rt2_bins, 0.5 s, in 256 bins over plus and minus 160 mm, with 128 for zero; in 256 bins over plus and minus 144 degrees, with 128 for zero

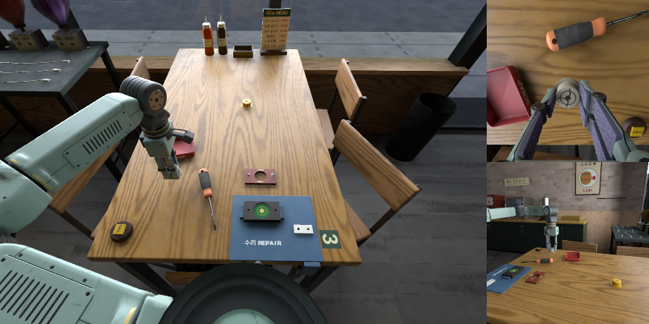R 650 209 73, 0 -1 -100, -100 2 0, 34. Base. Head 0 50. Camera 233 0 597, 64 0 -77, 0 -100 0

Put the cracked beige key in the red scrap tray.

0 134 143 128 128 128 128 186 128 128 128 128 128
